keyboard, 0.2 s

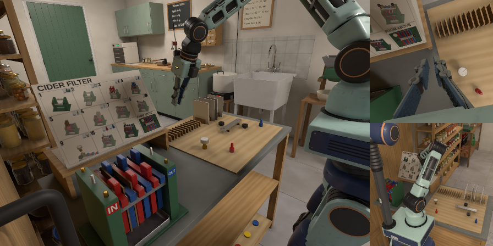R -41 223 802, -28 92 26, 68 0 73, 14. Base. Camera 486, -2 38 93, 100 4 0

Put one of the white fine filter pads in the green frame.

> d20 f1 w56 q1 l1
